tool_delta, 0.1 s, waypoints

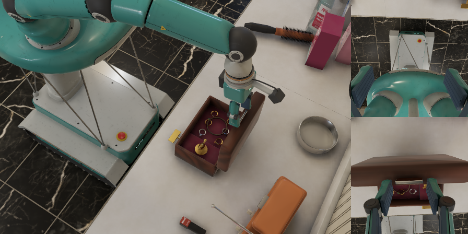R 186 876 528, 16 98 -10, -53 0 -85, 50. L 71 690 809, 0 100 0, -52 0 -86, 96. Camera 1091, 2 86 51, 100 -3 0

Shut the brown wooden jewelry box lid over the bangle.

R500500500501499500485 L499500500
